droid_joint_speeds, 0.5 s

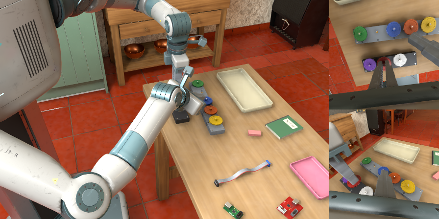R joints 48 -13 -83 87 -141 47 24, 403 436 79, 6 82 -57, 95 -22 -21, 0. L joints -30 66 18 140 -114 98 83, 296 453 64, -1 1 -100, 69 -72 -1, 9. Torso joints 719. Camera 712 -318 739, -39 64 -66, 86 51 -1

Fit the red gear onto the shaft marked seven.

[-0.06, 0.00, 0.02, 0.02, -0.12, 0.00, 0.07, 1.00, 0.00, 0.00, -0.02, -0.01, -0.02, -0.02, 0.02, 1.00, 0.000]
